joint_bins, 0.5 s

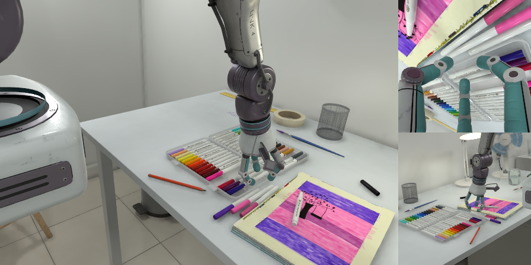R joints 6 67 93 5 -121, 513 -45 49, 27 -3 -96, -41 90 -14, 33, tips 0 -23 123, 21 12 124, -20 11 123. Torso joints 681. Camera 42 -366 404, 60 68 -43, 76 -65 4

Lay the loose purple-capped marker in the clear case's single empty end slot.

131 116 165 136 174 73 128 128 128 128 128 128 128 128 128 128
